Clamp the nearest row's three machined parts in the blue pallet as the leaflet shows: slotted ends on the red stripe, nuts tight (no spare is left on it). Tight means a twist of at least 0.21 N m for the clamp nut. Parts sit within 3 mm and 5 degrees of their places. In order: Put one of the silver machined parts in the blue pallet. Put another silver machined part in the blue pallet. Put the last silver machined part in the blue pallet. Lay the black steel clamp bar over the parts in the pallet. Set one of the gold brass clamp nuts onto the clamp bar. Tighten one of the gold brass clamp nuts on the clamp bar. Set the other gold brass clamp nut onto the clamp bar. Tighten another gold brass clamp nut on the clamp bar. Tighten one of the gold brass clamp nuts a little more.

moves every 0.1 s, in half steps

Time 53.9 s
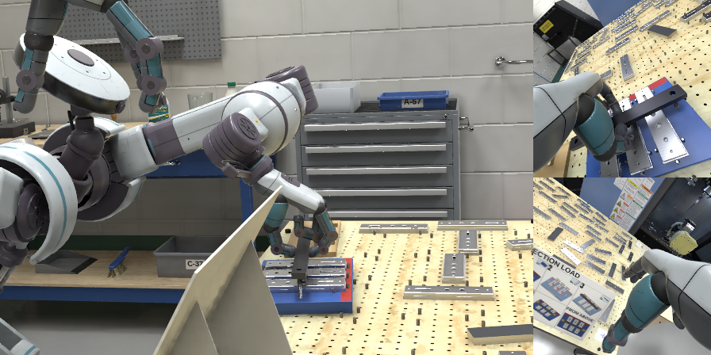C511 R452518476500600500597500477119t521486652i530630654m506630655e362529543 L512613638501600500400501504008t524462633i526422636m509444579e513548751

L500496500
hold
hold
L500500500
L500502500
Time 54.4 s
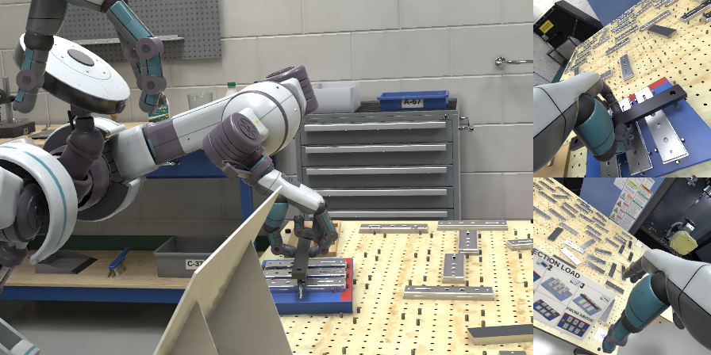C511 R452518476500600500597500477119t521486652i530630654m506630655e362529543 L512613638501600500400501504008t524462633i526422636m509444579e513548751

L500502500
L500502500e498494501
L498504501
L498504501498500499500
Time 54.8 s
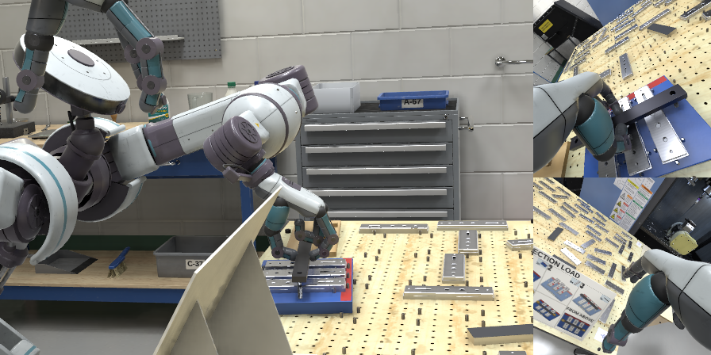C511 R452518476500600500597500477119t521486652i530630654m506630655e362529543 L512615638501600500400501504008t524462633i526422636m509444579e513548751

L500504500
L500502500500500500500
hold
hold
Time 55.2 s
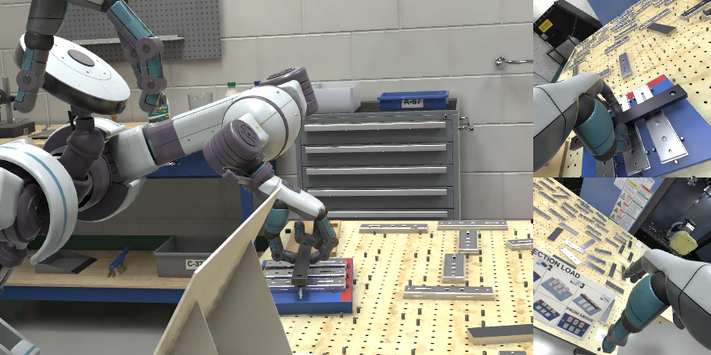C511 R452518476500600500597500477119t521486652i530630654m506630655e362529543 L513616638501600499400501504008t524462633i526422636m509444579e513549751

hold
L498502501
L500508500
L500510500
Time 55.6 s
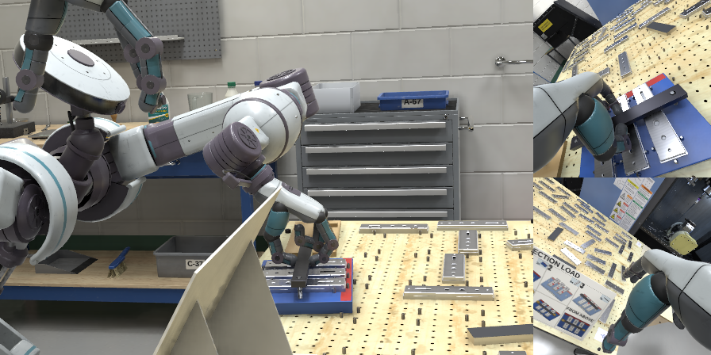C511 R452518476500600500597500477119t521486652i530630654m506630655e362529543 L513618638501600499400501504008t524462633i526422636m509444579e513550751

L500510500
L498510501
L498508501
L500502500
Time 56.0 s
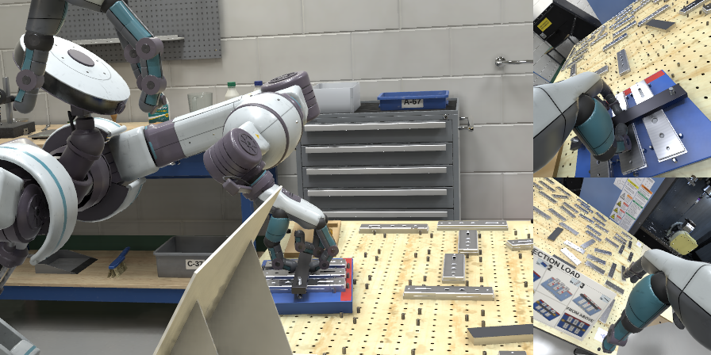C511 R452518476500600500597500477119t521486652i530630654m506630655e362529543 L512620638501600499400501504008t524462633i526422636m509444579e514551750

L500500500
hold
hold
L500502500t502491496i502511494
Lt499500500i500501500
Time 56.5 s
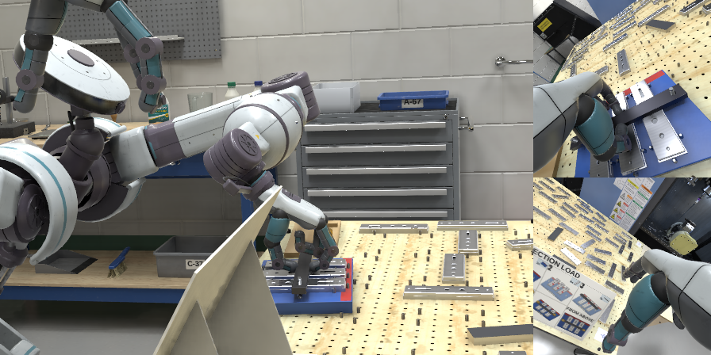C511 R452518476500600500597500477119t521486652i530630654m506630655e362529543 L512620638501600499400501504008t524462633i526422635m509444579e514551750

L500500500t500501500i500499500
hold
Lt500501500i500499500
Li500499500
Lt500505502i499495500m500500501
